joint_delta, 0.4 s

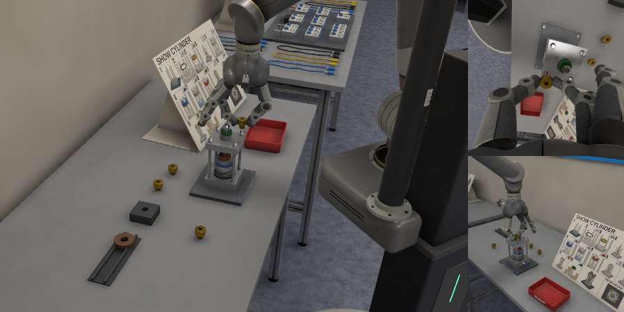R joints -72 4 -38 124 -13 62 -39, 389 231 192, 0 0 -100, 59 81 0, 19, tips 0 -22 176, 30 99 175, 0 20 178, -30 99 175. Torso joints 705. Base. Camera -653 909 824, 72 -46 -51, -51 -86 6

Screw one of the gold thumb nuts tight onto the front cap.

R446517440509527479488485t500509497i500500500m500485494r500500500 B500500500
